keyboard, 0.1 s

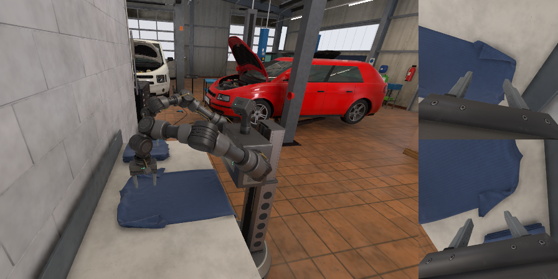R -357 561 1155, 1 100 -8, -99 0 -14, 69. L -268 561 738, -1 100 8, -96 1 -28, 68. Base. Camera 805, 2 40 91, 100 -4 0

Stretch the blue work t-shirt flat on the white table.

R> d1 f6 s1 e3 L> d2 f6 s1 q3
